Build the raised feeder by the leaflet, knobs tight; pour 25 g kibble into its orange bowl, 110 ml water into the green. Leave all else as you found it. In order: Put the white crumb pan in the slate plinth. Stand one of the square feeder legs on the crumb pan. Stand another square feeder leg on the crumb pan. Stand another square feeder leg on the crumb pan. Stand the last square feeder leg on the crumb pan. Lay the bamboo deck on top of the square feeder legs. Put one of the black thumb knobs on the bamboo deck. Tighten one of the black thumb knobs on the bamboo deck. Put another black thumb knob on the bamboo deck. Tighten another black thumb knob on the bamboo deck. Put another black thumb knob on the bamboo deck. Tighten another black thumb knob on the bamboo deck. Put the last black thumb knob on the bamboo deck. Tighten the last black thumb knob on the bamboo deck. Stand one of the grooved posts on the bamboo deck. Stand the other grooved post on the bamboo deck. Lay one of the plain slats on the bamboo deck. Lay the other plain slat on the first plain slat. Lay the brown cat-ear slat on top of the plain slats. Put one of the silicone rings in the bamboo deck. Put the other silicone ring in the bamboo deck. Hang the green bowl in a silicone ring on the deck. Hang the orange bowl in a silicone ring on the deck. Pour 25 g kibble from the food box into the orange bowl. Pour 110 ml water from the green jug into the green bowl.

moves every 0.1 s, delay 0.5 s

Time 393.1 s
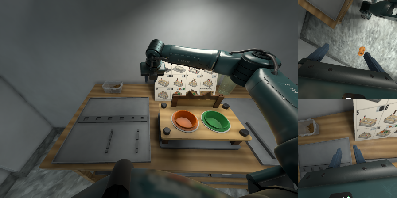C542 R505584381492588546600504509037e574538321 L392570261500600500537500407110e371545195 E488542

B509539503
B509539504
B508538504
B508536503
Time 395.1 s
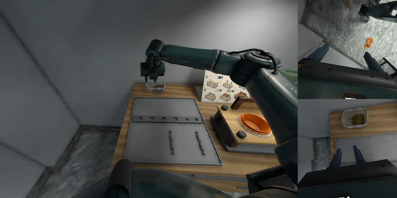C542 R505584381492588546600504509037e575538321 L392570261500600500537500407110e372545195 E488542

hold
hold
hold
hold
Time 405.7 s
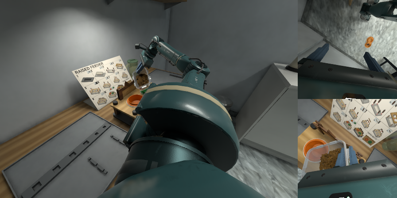C537 R483575424442581510477472593012e550549354 L421572147500600500599500487110e470547099 E427537

R497501494509500494500
R497499494508500494500
R497499493508500494500
R496499493508500495500
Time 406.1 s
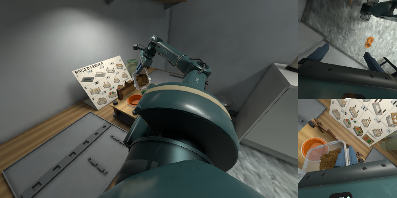C537 R482576422447583516475466591012e552549353 L421572147500600500599500487110e470547099 E427537

R496499493509499495500
R496499492509499494500
R496498492509500494500
R495497492509500494500
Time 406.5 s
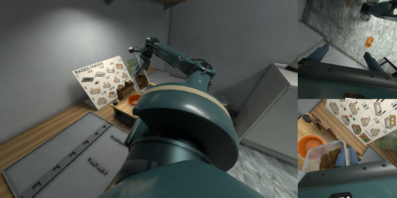C537 R481576420455585527471457586012e555549351 L421572147500600500599500487110e470547099 E427537

R494498490511500492500
R493498488514500491500
R492498487515500490500
R491497487515500490500
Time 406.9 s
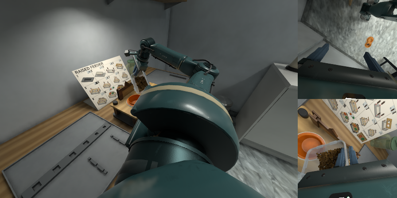C537 R479575416461584539467449579012e557548350 L421572147500600500599500487110e470547099 E427537

R490497486515500489500e494499504
R491497485516499489500
R491497485516499490500
R490500485515500490500
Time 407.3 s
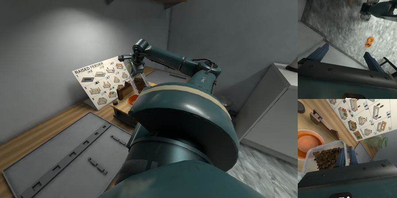C537 R476575412472579555460439568012e558547350 L421572147500600500599500487110e470547099 E427537

R490500485515500490500
R491500487514500491500
R499500499503500498500
R508500511491500505500
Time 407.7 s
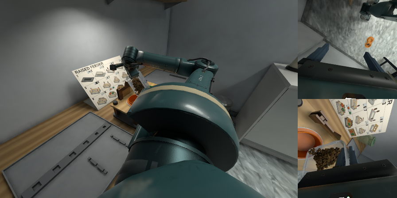C537 R472573406483567572450431552012e555545352 L421572147500600500599500487110e470547099 E427537

R513499518486500509500
R512498518486500509500
R506499511491500506500
R502499503
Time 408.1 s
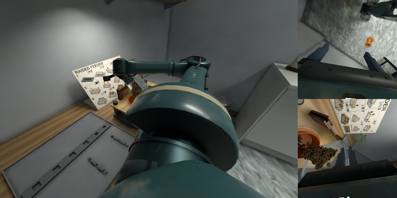C537 R469574401489557582443429541012e550544354 L421572147500600500599500487110e470547099 E427537

hold
hold
hold
hold
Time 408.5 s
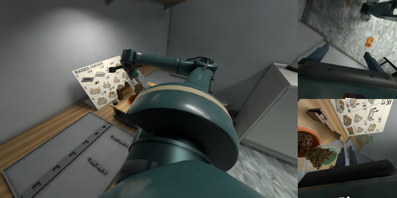C537 R473573408482569570451432554012e556545351 L421572147500600500599500487110e470547099 E427537

R500500500
hold
hold
hold
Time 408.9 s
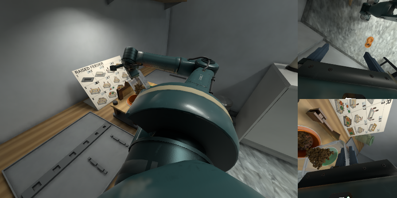C537 R473573408482569570451432554012e556545351 L421572147500600500599500487110e470547099 E427537

R505501507496501502500e503505498
R510503514492501505500
R512503518490501507500
R511502516490500507500
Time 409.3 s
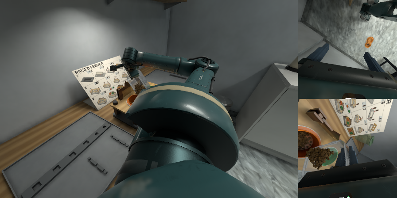C537 R473573408482569570451432554012e556545351 L421572147500600500599500487110e470547099 E427537

R506500509494500505500
R502500503
hold
R500500500
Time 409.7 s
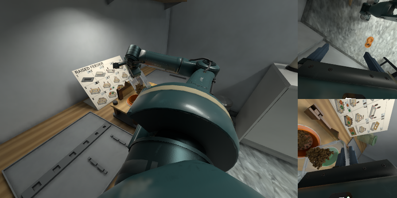C537 R477574413478574564456434561012e557546350 L421572147500600500599500487110e470547099 E427537

hold
hold
R494499490505500496500
R488497481510499492500
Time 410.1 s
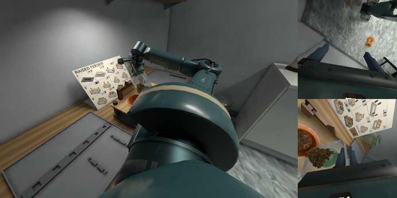C537 R478574415475576560459436564012e558547349 L421572147500600500599500487110e470547099 E427537

R485496477512499491500
R485497478512500492500
R488499482512500492500
R491501486512500492500
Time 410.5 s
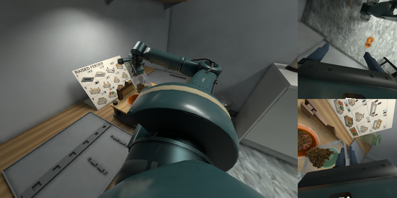C537 R477574414476575562457435563012e558546350 L421571147500600500599500487110e470547099 E427537

R492500488512500492500
R493500490511500493500
R500501500501500498500
R508501512491500505500e511504494
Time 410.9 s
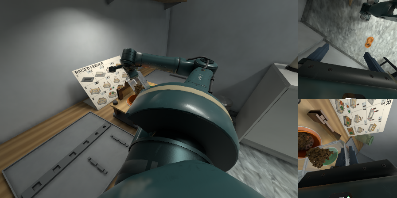C537 R471573405485565574448431550012e554544352 L421572147500600500599500487110e470547099 E427537

R513499518486500509500e517505490
R512498517486500509500e514505492
R507498510491500506500
hold
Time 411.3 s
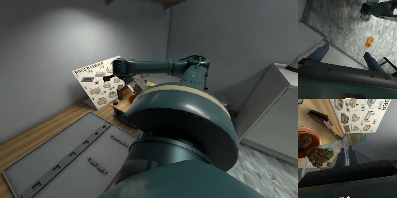C537 R469574402490557582443430542012e550543354 L421572147500600500599500487110e470547099 E427537

hold
hold
hold
hold
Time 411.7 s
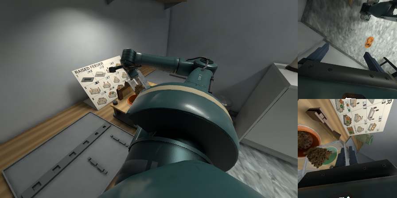C537 R474573408483569570451432554012e555545351 L421571147500600500599500487110e470547099 E427537

hold
R504501507496500503500
R508503514492500506500
R511503517490500507500
